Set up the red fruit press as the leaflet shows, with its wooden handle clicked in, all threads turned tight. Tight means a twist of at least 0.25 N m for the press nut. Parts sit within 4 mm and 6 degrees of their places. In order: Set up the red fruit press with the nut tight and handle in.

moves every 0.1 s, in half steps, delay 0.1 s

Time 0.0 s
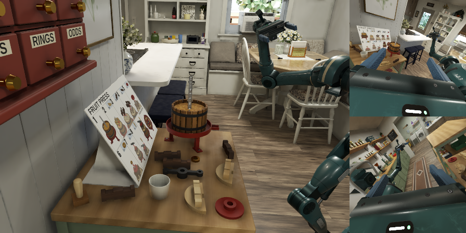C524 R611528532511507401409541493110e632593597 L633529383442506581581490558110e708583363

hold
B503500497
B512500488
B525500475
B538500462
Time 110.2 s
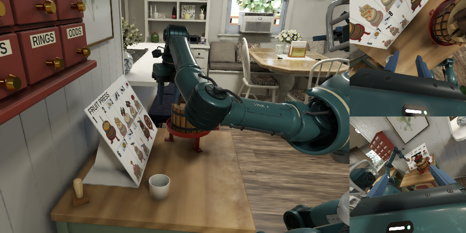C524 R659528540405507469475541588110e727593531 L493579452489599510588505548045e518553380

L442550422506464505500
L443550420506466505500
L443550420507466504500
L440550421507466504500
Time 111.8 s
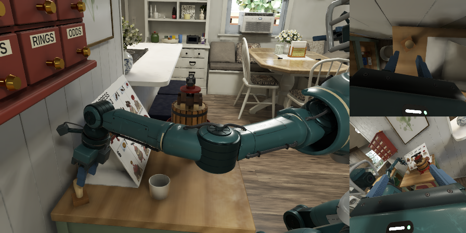C524 R659528540405507469475541588110e727593531 L436618404471595509527499596045e521568368

hold
L498500504499500502500
hold
hold
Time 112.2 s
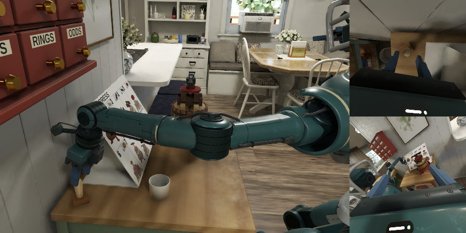C524 R659528540405507469475541588110e727593531 L433619405470595509527500596045e519566373

L497514501
L493530501
L488538501
L487538502
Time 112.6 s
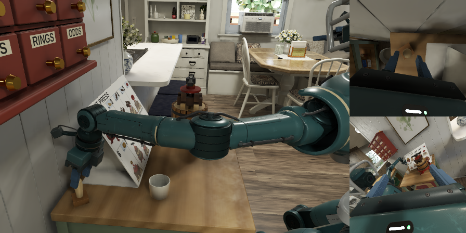C524 R659528540405507469475541588110e727593531 L432622405470595508527500596045e518566374

L490534502
L493528501
L495516502
hold
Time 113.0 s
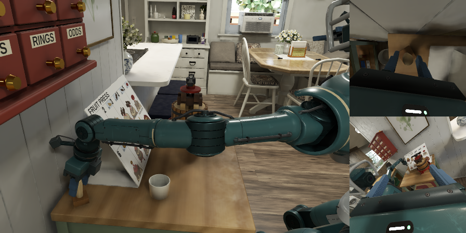C524 R659528540405507469475541588110e727593531 L430629406470595508527500596045e517567378

hold
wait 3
L501500498
hold
L501502498501500498500
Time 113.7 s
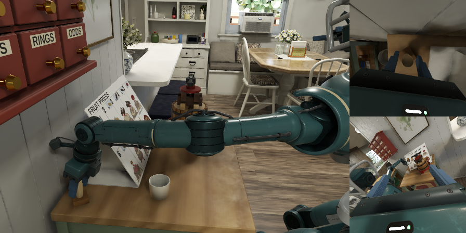C524 R659528540405507469475541588110e727593531 L429630406470595508527500596045e517567378

hold
L500500500
L499498502500502500460
L499500502500502500460
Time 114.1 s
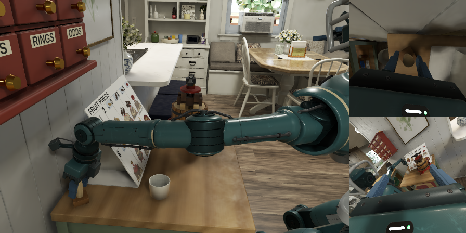C524 R659528540405507469475541588110e727593531 L430630405471595509527500596045e516567378

L500500500500500500460
L500500500500500500467
hold
hold
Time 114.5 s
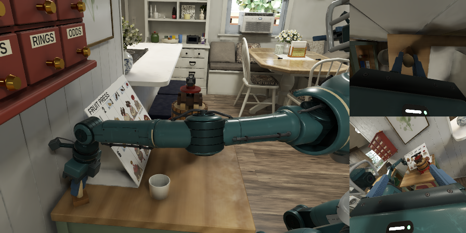C524 R659528540405507469475541588110e727593531 L429630405471595509528500596024e516567378

L500496500
L500476500
L505454498
L530448491
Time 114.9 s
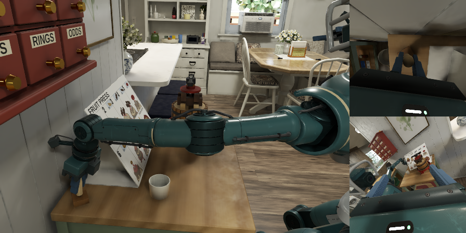C524 R659528540405507469475541588110e727593531 L430627405471595509528500596024e517566378

L559452481
L583458480
L595460487500500500500
L594454506500502500500
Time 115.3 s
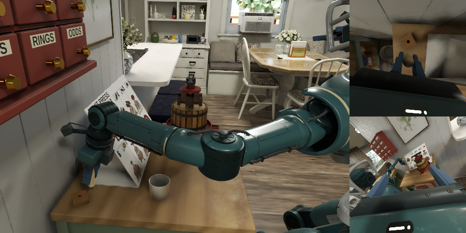C524 R659528540405507469475541588110e727593531 L443617403470595509528500596024e523571364

L588448530500504500500
L578444554498506499500
L568444568499506497500
L563444574499508497500
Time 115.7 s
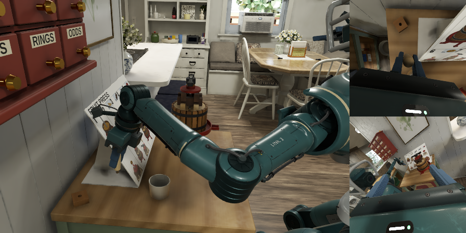C524 R659528540405507469475541588110e727593531 L460606410470595510531500595024e529578356

L562444575501508498500
L563444574501508498500
L563444574501506498500
L561444573500506500500
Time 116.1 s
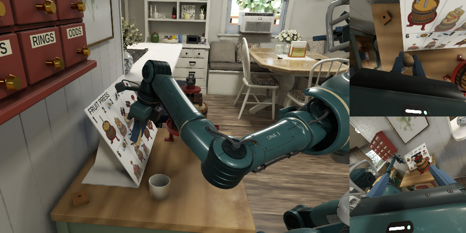C524 R659528540405507469475541588110e727593531 L473594426471595512536500593024e526573360

L561442573500508500500
L561442573500508500500
L561442573500508500500
L561444573498508499500e483440554
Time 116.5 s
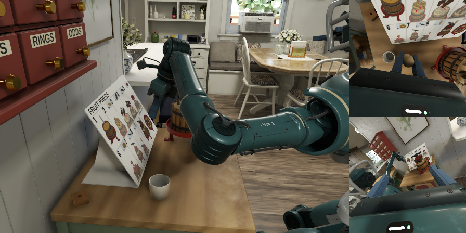C524 R659528540405507469475541588110e727593531 L486581441471595513541500591024e521565369

L561444573501506498500
L561442573501506498500
L561444573500508500500
L559444576500508500500
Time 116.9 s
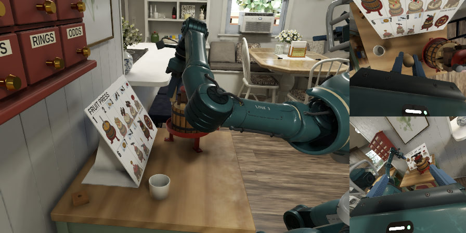C524 R659528540405507469475541588110e727593531 L499569457472595514545500589024e518552380

L556446579500506500500
L551454583500506500500e510442575
L548460589502508501500e515444578
L542466597502510501500
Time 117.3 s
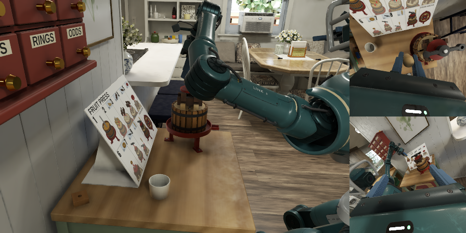C524 R659528540405508469475541588110e727593531 L511559474473595515550500587024e518540396

L535476602500510500500
L526486606500508500500
L518494609503508499500
L508506606502508501500
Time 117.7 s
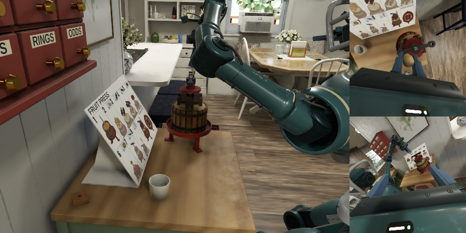C524 R659528540405508469475541588110e727593531 L517554496474595516555501583024e523532416

L498514598502506501500
L495516579502504501500
L494512555502504501500
L494506529
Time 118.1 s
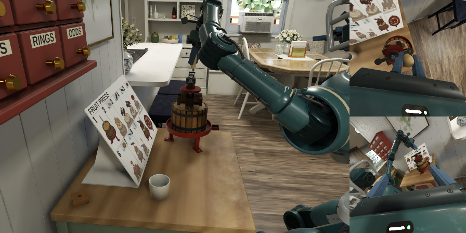C524 R659528540405508469475541588110e727593531 L518556515475595518558500581024e529531434

hold
hold
hold
hold
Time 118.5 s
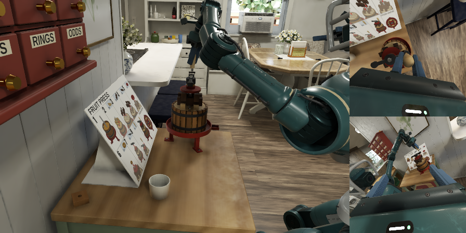C524 R659528540405507469475541588110e727593531 L517557517475595519559500581024e530532437

L497506501501500498500
L495512502500500496500
L496516500
L500518500
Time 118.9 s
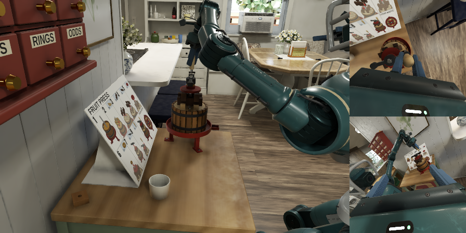C524 R659528540405507469475541588110e727593531 L516558517477595519559499581024e529532437

L502518501
L500518500
hold
hold
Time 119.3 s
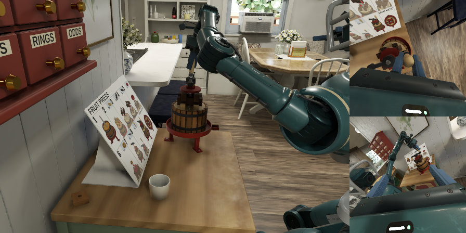C524 R659528540405507469475541588110e727593531 L516562517477595519559499581024e528534436

L500500500
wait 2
L500508500
L500518500
L500522500
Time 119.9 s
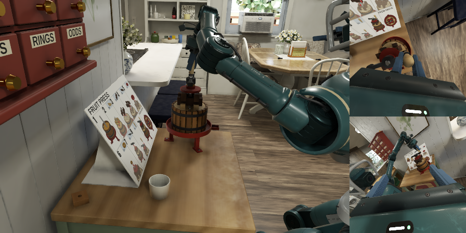C524 R659528540405507469475541588110e727593531 L516563517477595519559499581024e528534436

L500526500
L498528499
L498526499
hold
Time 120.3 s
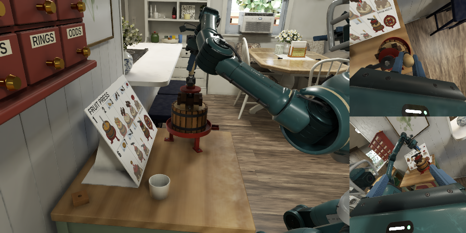C524 R659528540405507469475541588110e727593531 L517563517476595520559498581024e527535435

hold
L498518499
L498508499
L498500499
L498492499
L498490499
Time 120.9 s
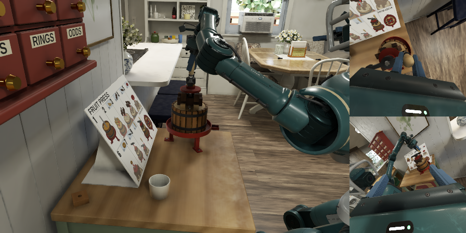C524 R659528540405507469475541588110e727593531 L516564517477595519559498581024e527535436

hold
hold
L498490499502500501526
hold
hold
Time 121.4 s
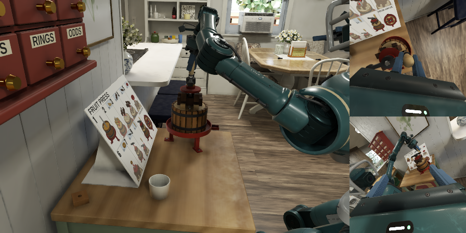C524 R659528540405507469475541588110e727593531 L516563517477596519559498581026e528535436

hold
hold
hold
L504488497
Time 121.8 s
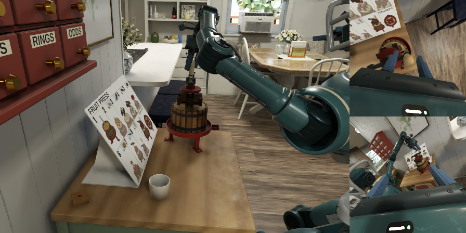C524 R659528540405507469475541588110e727593531 L516562517477595519559498581050e528534436

L510464494
L515436488e522466500
L520416483
L520418483
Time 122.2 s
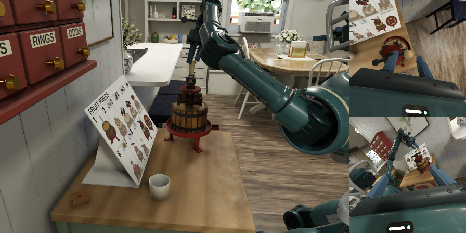C524 R659528540405507469475541588110e727593531 L518553515477595519559498581050e530531436

L518436487
L511460492
hold
hold
